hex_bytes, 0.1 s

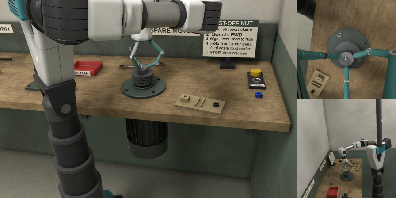R -59 526 1096, -6 99 -9, 42 10 90, 41, tips 0 -27 165, 24 15 166, -23 14 165. Base. Camera 598, -3 51 86, 100 6 0

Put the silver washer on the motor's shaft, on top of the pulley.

800800800800800800C0E80080080080080080080D7FE802800800800
